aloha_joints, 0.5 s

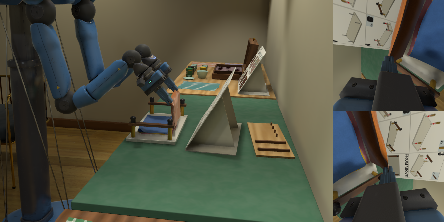R joints -12 7 124 -6 -88 -84, 570 -133 960, 68 4 -73, 73 5 68, 2. L joints -21 7 124 -17 -91 -72, 556 101 960, 68 5 -73, -73 -5 -68, 2. Torso joints 635. Base. Camera 845 -1692 1338, -17 95 -26, 98 18 2
[-0.367, 0.128, 2.156, -0.291, -1.582, -1.248, 0.02, -0.214, 0.124, 2.159, -0.102, -1.537, -1.460, 0.02, 0.635, 0.000, 0.000, 0.000]

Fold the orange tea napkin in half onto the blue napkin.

[-0.370, 0.112, 2.163, -0.291, -1.568, -1.247, 0.01, -0.215, 0.114, 2.167, -0.106, -1.535, -1.455, 0.01, 0.635, 0.000, 0.000, 0.000]
